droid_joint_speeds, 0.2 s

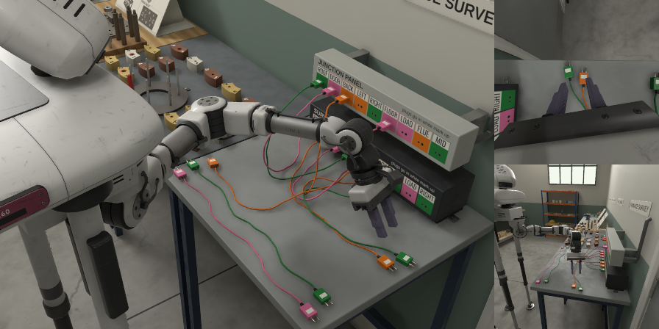R joints -26 86 81 102 -92 -70 10, 711 -323 96, 5 -50 -87, -100 -9 -1, 35. Torso joints 624. Base. Camera -122 -757 941, 54 58 -60, 73 -68 0

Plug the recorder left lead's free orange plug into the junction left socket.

[0.08, -0.18, 0.14, -0.14, -0.14, 0.03, 0.75, 0.68, -0.014, 0.000, 0.000, 0.00]
